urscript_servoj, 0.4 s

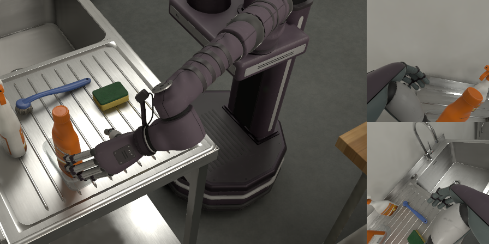R joints 35 -29 65 136 -19 22 127, 484 -46 312, 53 67 -52, 52 -74 -42, 114, tips 15 -24 137, 21 109 141, 4 109 141, -13 110 136, -28 111 118. L joints 26 54 13 26 24 62 -3, 795 409 204, 18 -77 -61, -97 -24 1, 99, tips 15 15 140, 21 -99 141, 4 -99 141, -12 -100 136, -27 -102 121. Torso joints 528. Camera 1041 1090 1077, -40 -54 -74, -84 55 5
servoj([0.6193, -0.5092, 1.1370, 2.3730, -0.3296, 0.3754, 2.2145]) # right
rq_move(0) # right
set_thumb([0.015, -0.024, 0.137]) # right
set_index([0.021, 0.109, 0.141]) # right
set_middle([0.004, 0.109, 0.141]) # right
set_ring([-0.013, 0.110, 0.136]) # right
set_little([-0.028, 0.111, 0.118]) # right
servoj([0.4504, 0.9435, 0.2292, 0.4477, 0.4206, 1.0886, -0.0459]) # left
rq_move(34) # left
set_thumb([0.015, 0.015, 0.140]) # left
set_index([0.021, -0.099, 0.141]) # left
set_middle([0.004, -0.099, 0.141]) # left
set_ring([-0.012, -0.100, 0.136]) # left
set_little([-0.027, -0.102, 0.121]) # left
set_torso([0.528])

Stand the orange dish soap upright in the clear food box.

halt
